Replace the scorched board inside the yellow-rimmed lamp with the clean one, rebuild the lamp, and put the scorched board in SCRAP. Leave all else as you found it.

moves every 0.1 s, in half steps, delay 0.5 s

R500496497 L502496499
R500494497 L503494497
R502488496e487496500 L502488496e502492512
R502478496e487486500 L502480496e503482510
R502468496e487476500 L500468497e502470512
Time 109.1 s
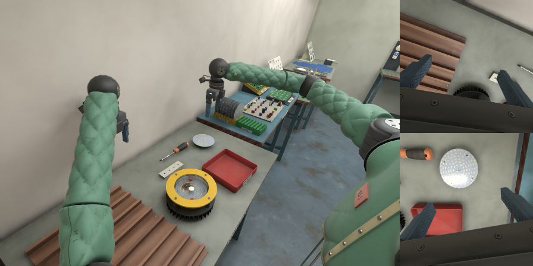C532 R526617491500600500545500590110e650578509 L433618402500600500545500590110e464612290

R502460496e487470500 L503460497e503464513
R502454499e486464501 L502454496e503458513
R502446499e484458500 L502446499e503450513
R500442497e484456500 L500444497e501448514
R500442497e484456500 L500444497e501450514
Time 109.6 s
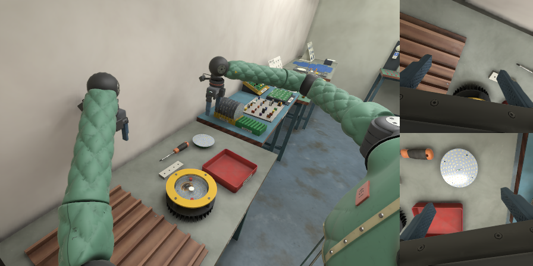C532 R526613490500600500545500590110e650575509 L433614402500600500545500589110e464608290

R500452497e486462501 L502452496e502456512
R500456497e487464500 L502456499e502458512
R502460496e487468500 L502460499e503462513
R502458496e487468500 L500460497e503462513
R500456497e486464501 L502458496e503460510
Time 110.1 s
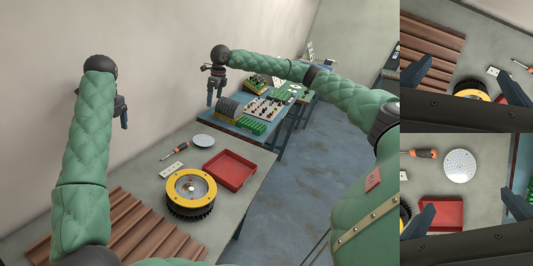C532 R526601491500600500545500590110e650563509 L433601402500600500545500590110e464596290

R500454497e484464500 L502456496e502458512
R502458496e486466501 L502458496e503460513
R502456496e487464500 L500456497e503458513
R502456499e486464501 L502456499e503456513
R502452499e484462500 L503454497e503454513
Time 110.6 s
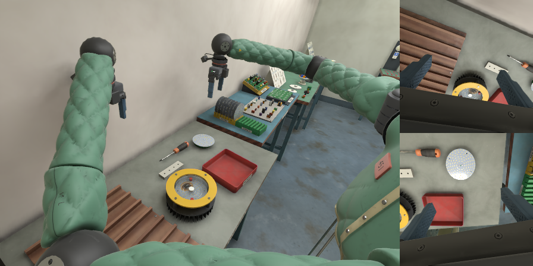C532 R526590491500600500545500590110e650552509 L433590402500600500545500590110e464586290

R502452496e484460500 L502452496e503454513
R502450496e484458500 L502450496e503452513
R502452496e484460500 L502452496e503454513
R500450497e484458500 L502450496e501452514
R500454497e484462500 L500456497e503454513
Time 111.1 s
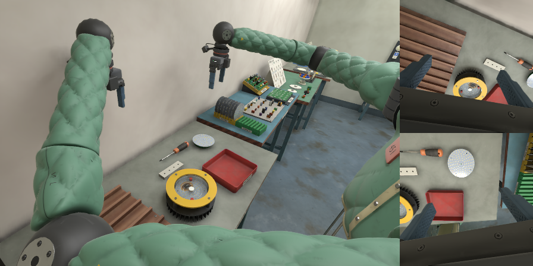C532 R526579491500600500545500590110e650542509 L433580402500600500545500589110e464575290

R502452496e484462500 L500454497e501454514
R502456496e484464500 L500456497e503456513
R502454496e484462500 L502454496e503454513
R502450496e484458500 L503452497e503454513
R502450496e483460501 L503452497e501454514
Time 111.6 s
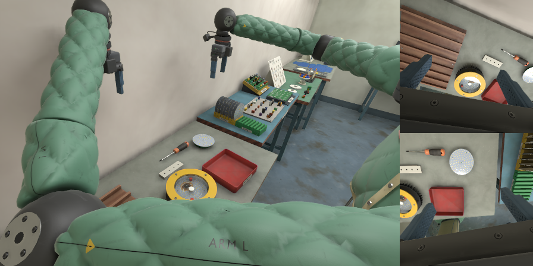C532 R526567491500600500545500590110e650530509 L433567402500600500545500589110e464563290

R500456497e483466501 L502456496e503458516
R500464497e484466500 L502464496e503462513
R500468497e484468500 L500470497e504464512
R502478496e484480500 L500480497e503472513
R502488496 L502488496
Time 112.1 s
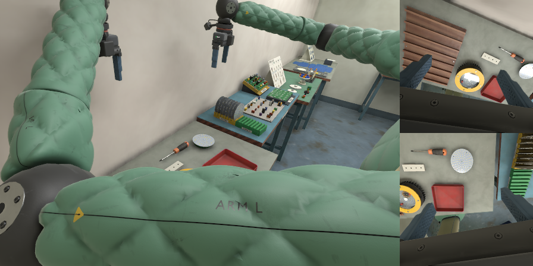C532 R526557491500600500545500590110e650520509 L433557402500600500545500589110e464554290

hold
R500494497
hold
hold
hold
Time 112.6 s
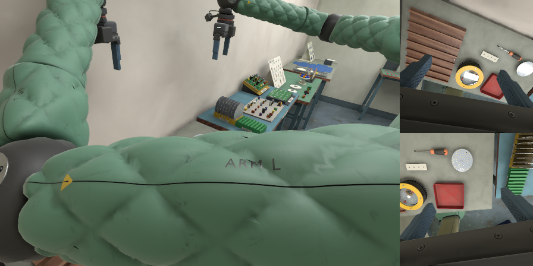C532 R526550491500600500545500590110e650511509 L433550402500600500545500590110e464544289

B499498501
B496493505
B492487509
L504494499 B488481513
B484475516
B481470520
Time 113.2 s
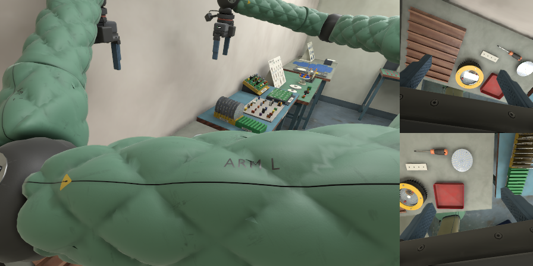C532 R526550491500600500545500590110e651511509 L433550402500600500545500589110e464544289

B479465523
B477461526
B474457528
B472454530
B470450533
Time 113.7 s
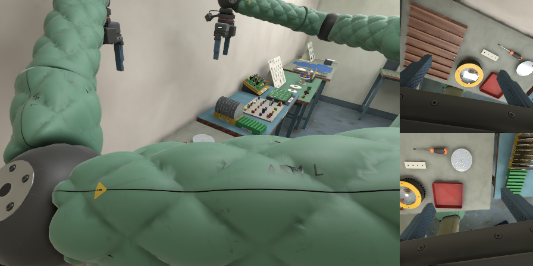C532 R527550492500600500541500591110e652511517 L439550399500600500541500591110e477544288

B470448534
B469448534
B468447534
B469448535
B470448534
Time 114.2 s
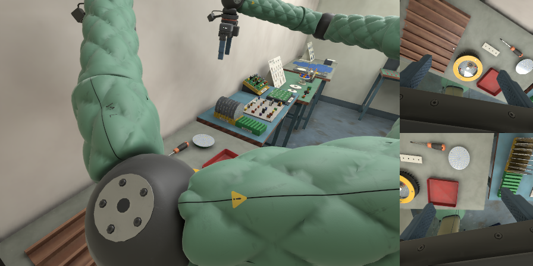C532 R531550494500600500531500595110e652511532 L452550393500600500531500595110e502544286

B470450533
B471453531
B473456529
B477460526
B479465523
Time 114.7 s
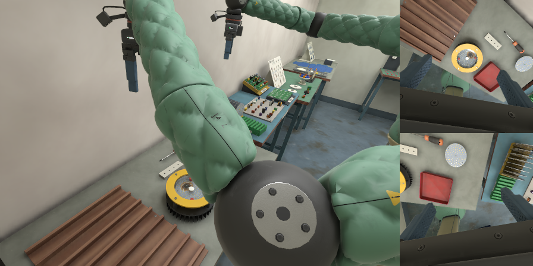C532 R535550498500600500519500598110e650511551 L470550388500600500519500598110e532544287

B481469521
B485476516
B488480513
B492486509
B495492505
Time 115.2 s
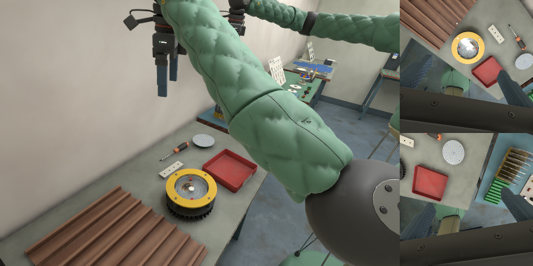C532 R538550501500600500508500600110e646511565 L485550385500600500509500600110e557544291

hold
hold
hold
R481492482500514500494
R459490469500530500487
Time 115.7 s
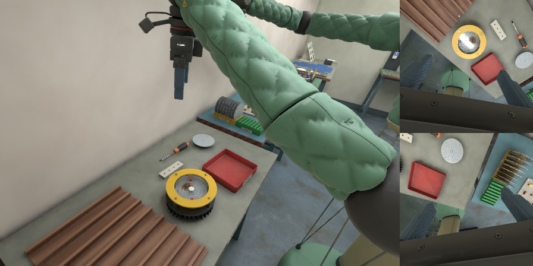C532 R539550503500600500504500600110e645511571 L492550384500600500504500600110e567544294

R443492459500538500500
R442494457500540500493
R441496455501538502500
R443494456501538502493
R445494457501538502500
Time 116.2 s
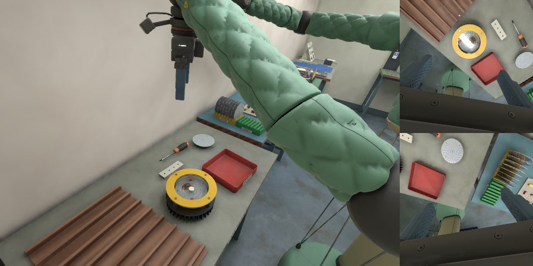C532 R536549501500600500510500600106e640511569 L492550384500600500503500600110e567544294

R446494456500538500494
R443496456500538500500
R441496455501538502493e427500445
R442496457501538502500
R443496456500538503493
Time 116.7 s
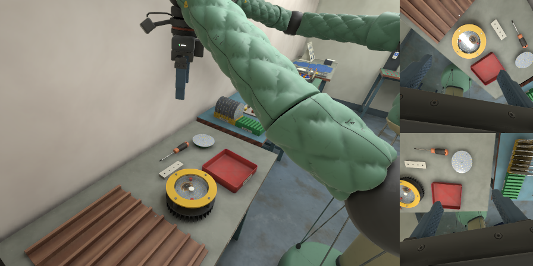C532 R521549490501600500544500590083e623512560 L492550385500600500504500600110e567544294

R445498457498538501500
R445498457500538500493
R443502456501538502500
R445512457501538502495
R447534460501536502500
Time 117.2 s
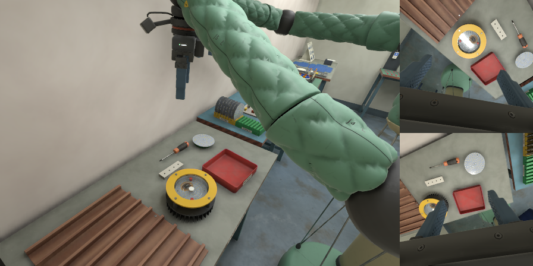C532 R505549479501600500572499569063e608512548 L492550384500600500504500600110e567544294

R453560464501532502500
R471586474500520500500
R488600489
R500606497500502503500
R504608499
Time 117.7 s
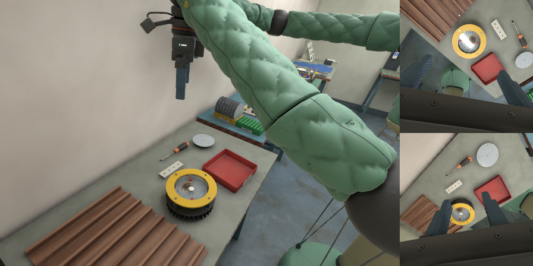C532 R490551469501600500592499540051e595514535 L492550384500600500504500600110e567544294

R504608499
R502604496500500500500
R502606496
R502608496
R503608497
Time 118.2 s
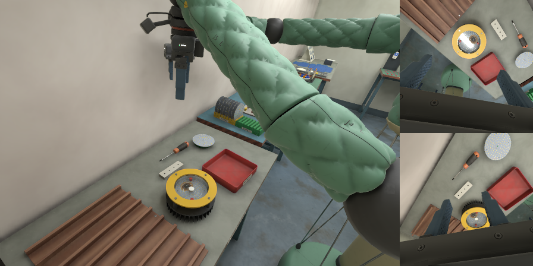C532 R484576465500600500596500528051e593525531 L492550385500600500504500600110e567544294

R503608497
R503606500
R503608497
R503606497
R502598496501506502500
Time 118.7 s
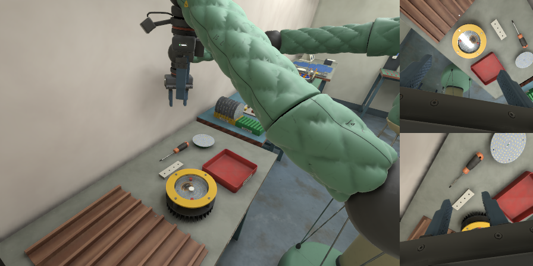C532 R484605464501600500596499528051e594538528 L492550384500600500503500600110e567544294

R502560499501538502500
R502520496500572500500
R503496500500590500500
R504494499500594500500
R504496499501594502500
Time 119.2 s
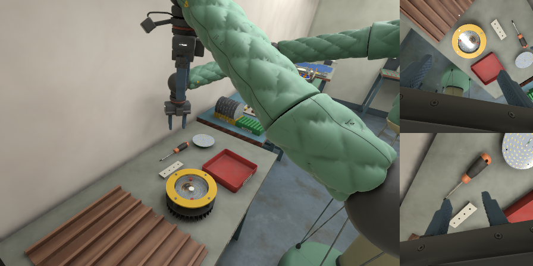C532 R484635465501600500596499528051e594550522 L492550385500600500504500600110e567544294

R502504499501588502500
R500540497500556500500
R500572497
R503556497
R503518497
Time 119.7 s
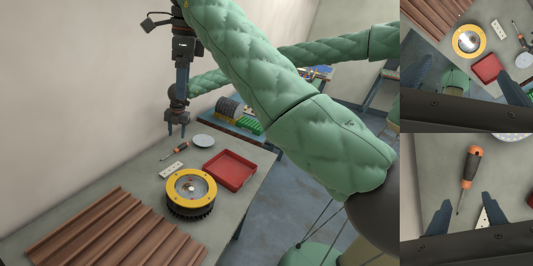C532 R484640465501600500592499462051e595554521 L492550384500600500504500600110e567544294

hold
hold
hold
hold
R503494497
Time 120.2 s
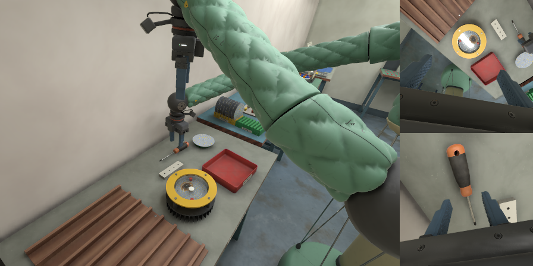C532 R484652464501600500575499434051e595560517 L492550384500600500504500600110e567544294

R503492497
R503492497
hold
hold
hold
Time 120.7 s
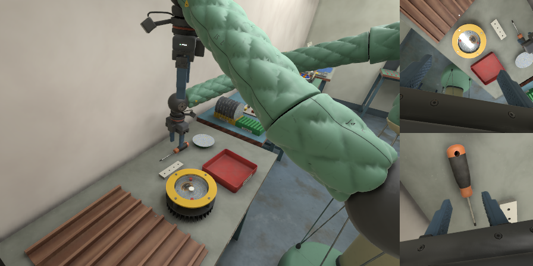C532 R484651465501600500575499434051e595560517 L492550384500600500504500600110e567544294

R503518500
R503540500
R504550499
R503546500
R502536499
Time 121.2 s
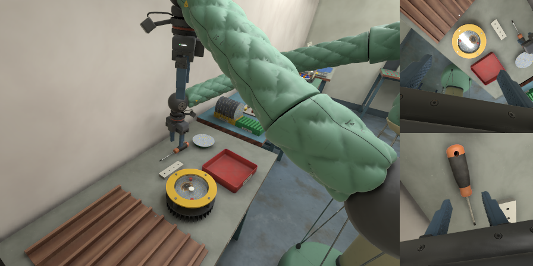C532 R484651464501600500575499434051e595560518 L492550384500600500504500600110e567544294

R503524497
R503508497
R504500499501502502500
hold
R502496499500500500494
